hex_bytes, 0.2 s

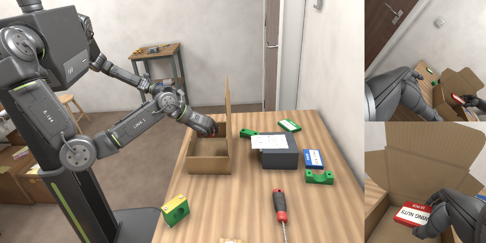R 18 471 711, 18 91 38, 90 0 -43, 32, tips 12 8 104, 13 66 105, 6 38 53, -8 35 47, -18 35 43. L -131 452 1042, 29 8 -95, -95 -13 -30, 61, tips 13 11 103, 13 -89 104, 5 -37 62, -8 -34 56, -18 -33 50. Base. Camera 589, -8 50 86, 99 16 0

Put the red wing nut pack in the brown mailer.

764810931800800800CBD8008008008008008008008008008008008008008008008008008008008008003F1800800800800800800800800800800800800800800800800800800
